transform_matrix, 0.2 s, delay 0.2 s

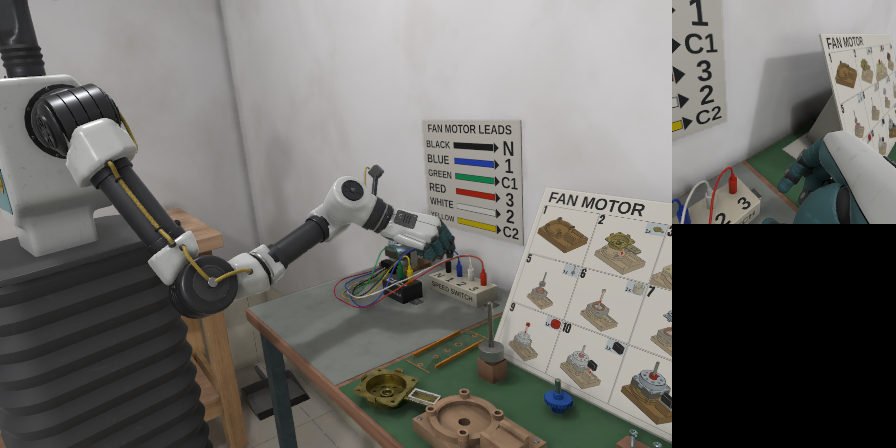R 535 -474 130, 55 -1 -84, 25 -95 17, 14, tips 16 26 124, 15 67 125, 7 43 72, -10 40 64, -22 39 58. Base. Camera -238 -1082 480, 62 74 -26, 74 -66 -12
matrix: 0.799 0.245 0.549 0.535 0.301 -0.954 -0.012 -0.474 0.520 0.174 -0.836 0.130; gripper: 0.014; thumb: 0.016 0.026 0.124; index: 0.015 0.067 0.125; middle: 0.007 0.043 0.072; ring: -0.010 0.040 0.064; little: -0.022 0.039 0.058
base: 0.000 0.000 0.000

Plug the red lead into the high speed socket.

matrix: 0.849 0.211 0.484 0.466 0.322 -0.933 -0.159 -0.425 0.418 0.291 -0.861 0.148; gripper: 0.015; thumb: 0.015 0.026 0.124; index: 0.015 0.068 0.125; middle: 0.007 0.044 0.075; ring: -0.010 0.040 0.066; little: -0.021 0.039 0.060
